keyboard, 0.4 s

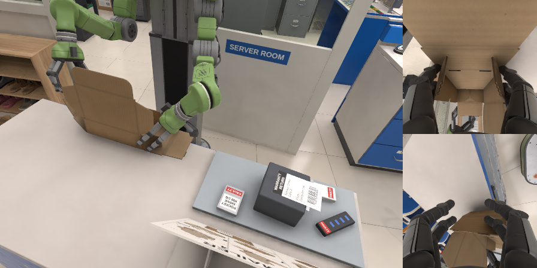R -425 464 704, 0 88 -47, 66 35 67, 55, tips 19 -35 146, 18 36 147, -18 36 146, -18 -35 146. L -124 544 584, -61 76 22, -33 0 -94, 109, tips 18 62 149, 18 -63 150, -18 -72 147, -18 73 147. Base. Camera 573, 4 68 73, 100 -6 0

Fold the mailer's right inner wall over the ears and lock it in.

R> d16 r1 s12 i6 e15 l19 middle 0 -1 0 L> x15 middle 0 0 -1
